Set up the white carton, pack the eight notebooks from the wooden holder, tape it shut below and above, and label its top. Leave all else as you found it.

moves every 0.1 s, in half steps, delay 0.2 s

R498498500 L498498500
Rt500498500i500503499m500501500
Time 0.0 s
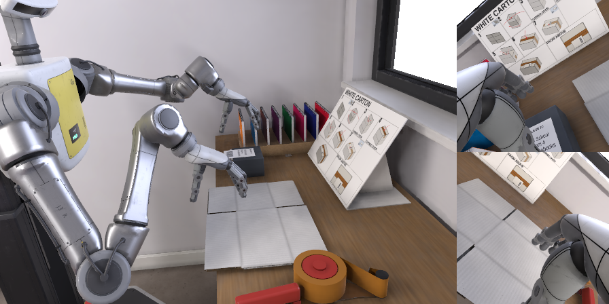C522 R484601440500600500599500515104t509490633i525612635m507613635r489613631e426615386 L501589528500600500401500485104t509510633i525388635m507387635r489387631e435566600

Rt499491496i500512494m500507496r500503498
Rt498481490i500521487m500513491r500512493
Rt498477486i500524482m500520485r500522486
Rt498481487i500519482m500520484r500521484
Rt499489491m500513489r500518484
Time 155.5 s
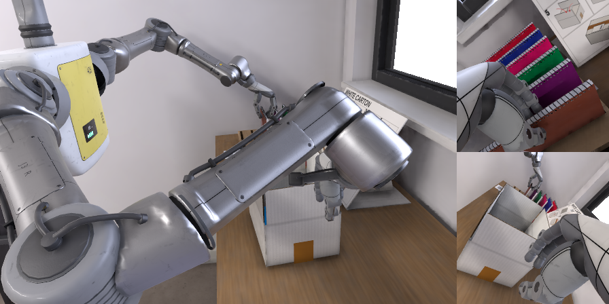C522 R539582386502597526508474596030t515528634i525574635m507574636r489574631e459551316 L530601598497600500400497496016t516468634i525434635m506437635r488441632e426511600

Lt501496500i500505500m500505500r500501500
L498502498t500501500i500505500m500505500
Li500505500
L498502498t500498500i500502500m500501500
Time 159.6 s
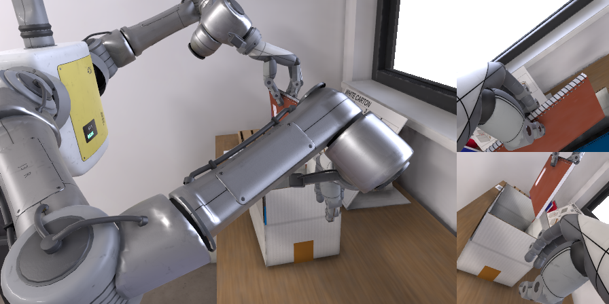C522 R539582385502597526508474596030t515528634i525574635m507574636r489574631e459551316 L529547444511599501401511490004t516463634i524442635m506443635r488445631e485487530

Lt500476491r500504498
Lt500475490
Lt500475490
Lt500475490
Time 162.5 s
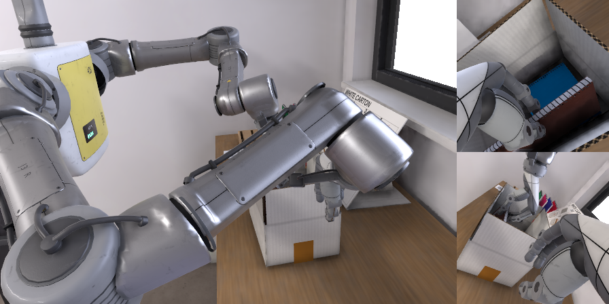C522 R539582385502597526508474596030t515528634i525574635m507574636r489574631e459551316 L520598440461592495409461489004t516464634i524443635m506444635r489445631e492520525

L510506503502500492500t500493498i500503499m500502499r500501500
L522512505503500486500t500501500i500499500m500499500r500499500
L528518506503500482500e503508492
L528524506503500478500i499499500m500499500r500499500
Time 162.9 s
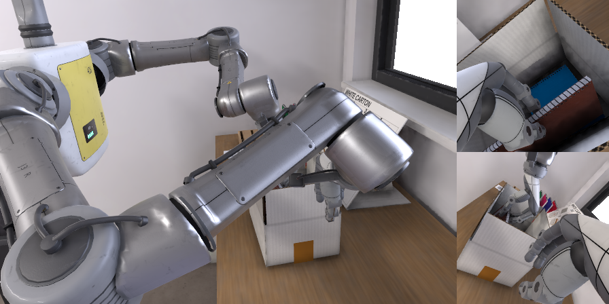C522 R538582385502597526508474596030t515528634i525574635m507574636r489574631e459551316 L523600440466594496407466488006t516465634i525443635m507443635r488444632e493521524

L526524506503500476500t500500499i500499500m500499500r500499500
L522526505502500474500t500502500i500497500m500497500r500497500
L520522505502500470500t499505500i500491500m500490500r500495499
L516520505504500468500t499509500i500486500m500487500r501487499
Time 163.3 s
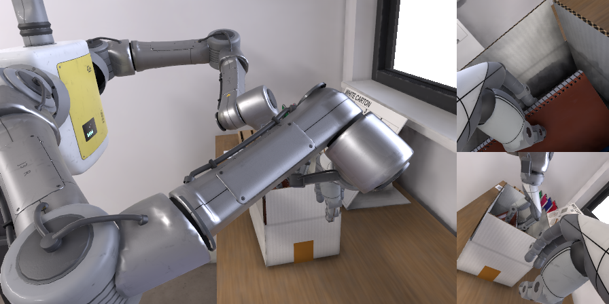C522 R539582385502597526508474596030t515528634i525574635m507574636r489574631e459550316 L530605441482598498402482488010t516467634i525440635m507441635r488441632e493524523

L512516503504498466500t498511499i500482499m500487500r501482499
L508506502502498470500t498510500i500484499m500488500r501482499e501518488
L502464502501500488500t499508500i500487499m500490500r500488500e502478496
Re504500504 L496418502498500508500t499503500i500496501m500493500r499493500e500440508
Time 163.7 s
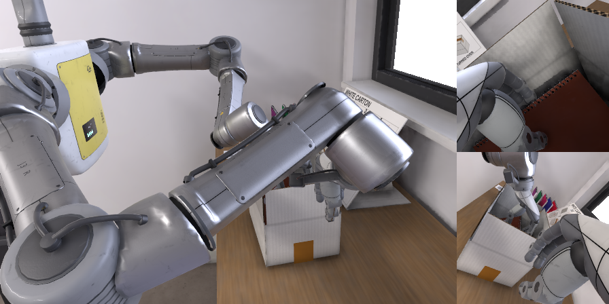C522 R539582385502597526508474596030t515528634i525574635m507574636r489574631e459551316 L534608442505600500401505487040t514479634i525421634m507425635r489422631e493528522

L494392502497500518500t500500501i500501501e497420514
L492392502497500520500t500498500i500504501r500500501
L495396510497500520500r500502501
L497410524499500520500r500502500
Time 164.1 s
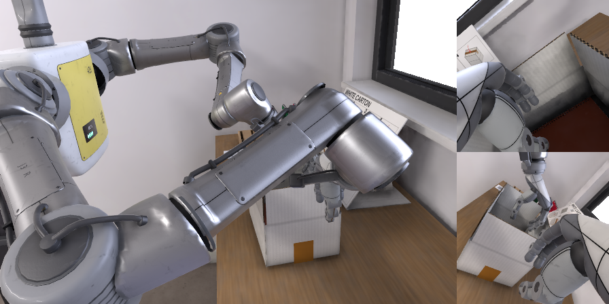C522 R538582385502597526508474596030t515528634i525574635m507574636r489574631e459551316 L533590442496600499401496487047t513481634i525417635m507418635r489416631e492514525

L503432554
L509452582e476466570
L513474609500500500500e469480588
L514488625500500498500e462494599
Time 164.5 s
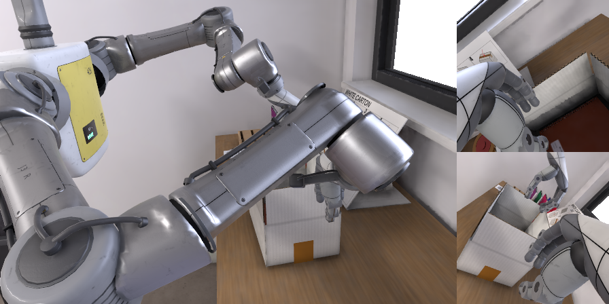C522 R539582385502597526508474596030t515528634i525574635m507574636r489574631e459551316 L534575452488599498402488487045t514480634i525419635m507418635r489418631e488504535

L516498631500500496500e456502599
L518498629e452502593
L516496629502500498500e447502587
L516498629502500496500e443504584
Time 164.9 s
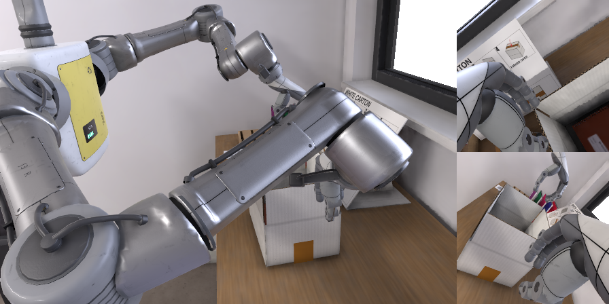C522 R539582385502597526508474596030t515528634i525574635m507574636r489574631e459551316 L538573478490599498401490488045t514480634i525419635m507418635r489418631e479503556

L514500631e441504578
L510500632500500496500e438506572
L508502630502502496500e436504566
L504506630502502496500e436506560
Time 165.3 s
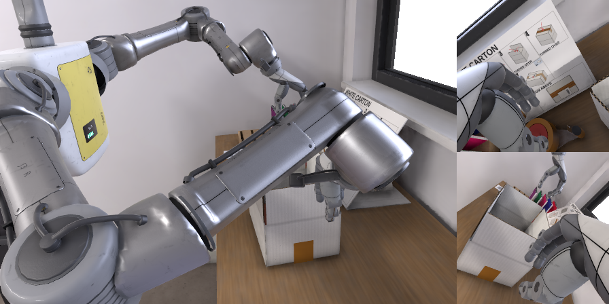C522 R539582385502597526508474596030t515528634i525574635m507574636r489574631e459550316 L542573505492600498401492488045t514480634i525419635m507418635r489418631e466503574

L502508630500502496500e433504556
L498510630500504496500
L496512630500504496500
L496512630502504496500
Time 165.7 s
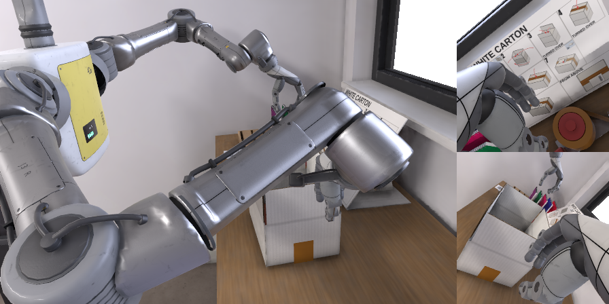C522 R539582385502597526508474596030t515528634i525574635m507574636r489574631e459551316 L543575533495600499401495491045t514480634i525419635m507418635r489418631e451504586

L496510628502504496500
L496512627500504496500e455500523
L493512621500504496500e461500518
L495510615502504496500e469502514
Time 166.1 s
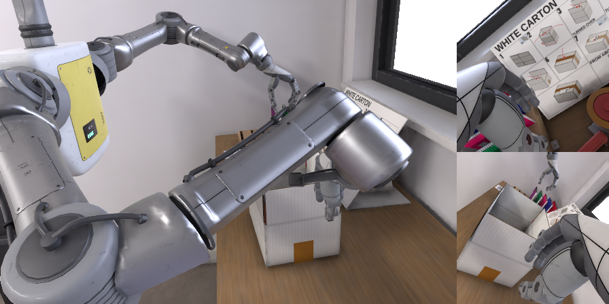C522 R539582385502597526508474596030t515528634i525574635m507574636r489574631e459551316 L543578560497600499400497494045t514480634i525419635m507418635r489418631e438505594

L495514617502502496500e479502509
L495516619
L493518613
L492518597
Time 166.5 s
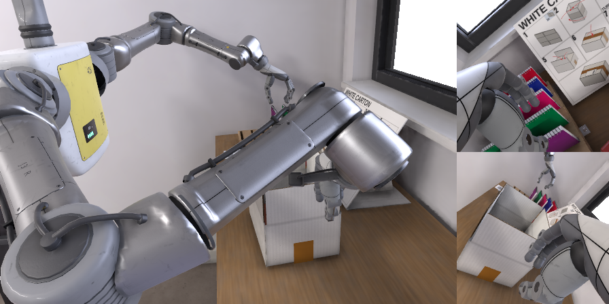C522 R539582385502597526508474596030t515528634i525574635m507574636r489574631e459551316 L542582585500600499400500496045t514480634i525419635m507418635r489418631e432505596

L495508556
L497500518
hold
hold
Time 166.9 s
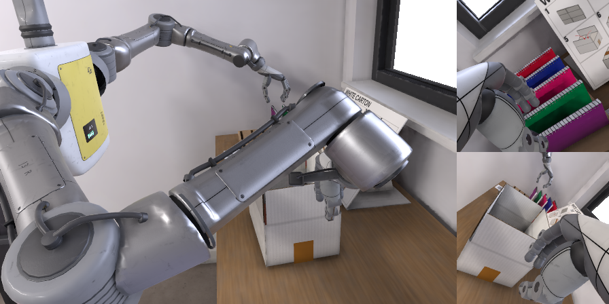C522 R539582386502597526508474596030t515528634i525574635m507574636r489574631e459551316 L542584599500600499400500496045t514480634i525419635m507418635r489418631e432506597

hold
hold
L500498496
L500498494
hold
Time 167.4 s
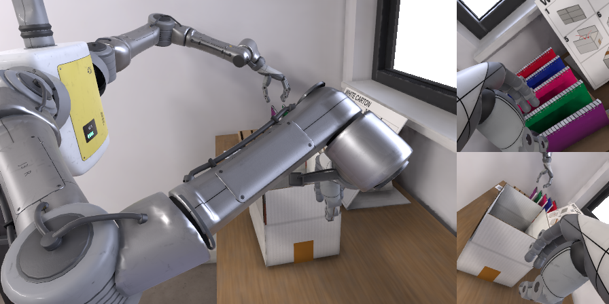C522 R539582386502597526508474596030t515528634i525574635m507574636r489574631e459551316 L542584598500600500400500496045t514480634i525419635m507418635r489418631e432506597

hold
hold
L494516498t500497500i500503500m500504500r500503500
L490534497t501496500i500505500m500505500r500505500
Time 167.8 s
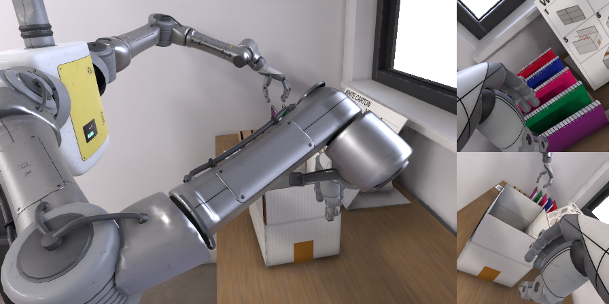C522 R539582385502597526508474596030t515528634i525574635m507574636r489574631e459551316 L542584598500600500400500496045t514480634i525419635m507418635r489418631e432506597

L492544497t501496500i500505500m500505500
L496544498t501496500i500505500m500505500r500505500
L498540500i500505500m500505500r500504500
L498534500t501497500i500505500m500505500r500504500
